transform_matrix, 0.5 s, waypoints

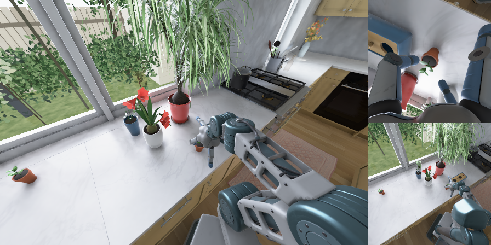R 407 316 1044, 33 31 -89, -70 72 0, 69, tips 0 -44 158, 124 0 139, 0 44 158, -124 0 138. Base. Head 30 43. Camera 12 204 1556, 63 36 -69, 50 -87 0
matrix: -0.641 -0.695 0.325 0.407 -0.621 0.719 0.313 0.316 -0.451 -0.002 -0.892 1.044; gripper: 0.069; thumb: 0.000 -0.044 0.158; index: 0.124 0.000 0.139; middle: 0.000 0.044 0.158; ring: -0.124 0.000 0.138
base: 0.000 0.000 0.000
head: 0.519 0.758

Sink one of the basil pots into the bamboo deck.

matrix: -0.641 -0.696 0.325 0.430 -0.621 0.718 0.313 0.340 -0.451 -0.001 -0.892 0.980; gripper: 0.084; thumb: 0.000 -0.051 0.158; middle: 0.000 0.052 0.158; ring: -0.123 0.000 0.138
